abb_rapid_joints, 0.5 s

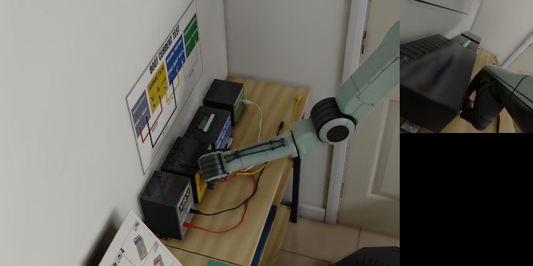R joints -37 29 48 -37 -89 127, 602 222 40, 19 2 -98, 15 -99 0, 0, tips 21 45 128, 24 67 132, 8 54 76, -14 52 68. Torso joints 814. Base. Camera -58 1184 1389, 42 -58 -70, -85 -51 -8
MoveAbsJ [-37.2,29.4,47.6,-37.1,-88.9,127.1], vmax, fine, tool0;
g_MoveTo 0.0;
Set_thumb [20.7,44.5,127.6];
Set_index [24.4,66.5,132.4];
Set_middle [8.1,54.4,75.9];
Set_ring [-13.6,51.6,67.9];
Set_torso [814.1];
Set_base [0.0,0.0,0.0];

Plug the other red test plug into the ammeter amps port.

MoveAbsJ [-36.7,32.1,43.2,-37.2,-87.1,127.8], vmax, fine, tool0;
Set_thumb [25.9,65.9,116.0];
Set_index [30.0,43.1,114.1];
Set_middle [8.2,54.4,75.8];
Set_ring [-13.6,51.6,67.1];
Set_base [0.1,0.0,0.0];
